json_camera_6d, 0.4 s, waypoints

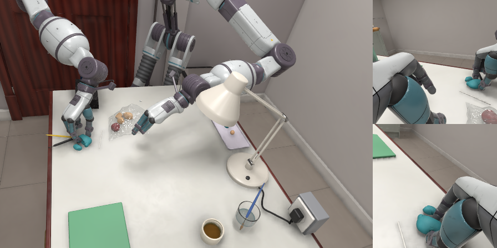R -392 45 1050, 2 84 54, -61 44 -66, 10, tips 21 36 154, 23 78 155, 9 55 81. L -168 14 1026, -64 55 54, 41 -34 84, 27, tips 21 -25 153, 22 -91 154, 9 -54 93. Camera 808, 17 -74 -65
{"right": {"position": [-0.392, 0.045, 1.050], "rotation": [0.790, 0.321, -0.523, -0.613, 0.435, -0.660], "gripper": 0.010, "thumb": [0.021, 0.036, 0.154], "index": [0.023, 0.078, 0.155], "middle": [0.009, 0.055, 0.081]}, "left": {"position": [-0.168, 0.014, 1.026], "rotation": [-0.648, -0.761, 0.004, 0.410, -0.345, 0.844], "gripper": 0.027, "thumb": [0.021, -0.025, 0.153], "index": [0.022, -0.091, 0.154], "middle": [0.009, -0.054, 0.093]}}

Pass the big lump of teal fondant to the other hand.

{"right": {"position": [-0.390, 0.035, 1.042], "rotation": [0.790, 0.321, -0.522, -0.613, 0.435, -0.660], "gripper": 0.000, "thumb": [0.022, 0.043, 0.152], "index": [0.024, 0.071, 0.154], "middle": [0.009, 0.055, 0.081]}, "left": {"position": [-0.194, 0.003, 1.024], "rotation": [-0.594, -0.804, -0.035, 0.450, -0.368, 0.814], "gripper": 0.027, "thumb": [0.021, -0.025, 0.153], "index": [0.022, -0.091, 0.154], "middle": [0.009, -0.054, 0.093]}}
